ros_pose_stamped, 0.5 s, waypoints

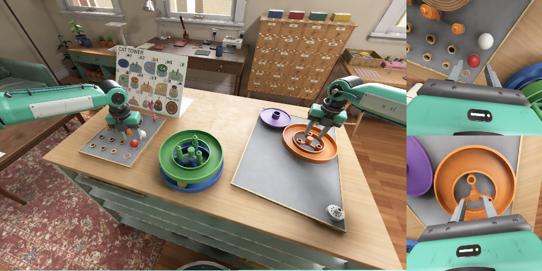R 628 -462 71, 1 1 -100, -44 -90 -2, 42. L 614 294 63, 1 1 -100, 0 -100 -1, 52. Base. Camera 136 -1 560, 70 0 -71, 0 -100 0
right_pose: {position: {x: 0.6280, y: -0.4620, z: 0.0715}, orientation: {x: -0.974, y: 0.227, z: -0.003, w: 0.007}}
right_gripper: {position: 0.0420}
left_pose: {position: {x: 0.6136, y: 0.2936, z: 0.0626}, orientation: {x: -1.000, y: 0.001, z: -0.003, w: 0.004}}
left_gripper: {position: 0.0525}
base: {forward: 0.0000, left: 0.0000, turn_left: 0.000}

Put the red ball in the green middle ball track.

right_pose: {position: {x: 0.6283, y: -0.4616, z: 0.0714}, orientation: {x: -0.974, y: 0.227, z: -0.003, w: 0.007}}
left_pose: {position: {x: 0.6130, y: 0.2945, z: 0.0306}, orientation: {x: -1.000, y: 0.001, z: -0.002, w: 0.005}}
base: {forward: 0.0001, left: 0.0000, turn_left: 0.000}
